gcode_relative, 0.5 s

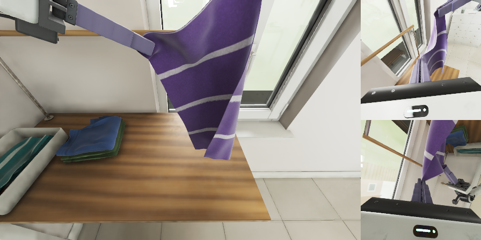R 445 -107 495, 65 71 -27, -76 64 -13, 2. L 440 67 400, 50 -71 -50, -82 -57 0, 2. Base. Head 0 42. Camera 153 0 468, 74 0 -67, 0 -100 0

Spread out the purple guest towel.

T1 G91 G1 X-51.2 Y-8.4 Z-10.7 A-0.4 B-0.3 C12.6 S0.0
T2 G91 G1 X-51.4 Y10.8 Z15.8 A4.2 B2.9 C-10.7 S3.1
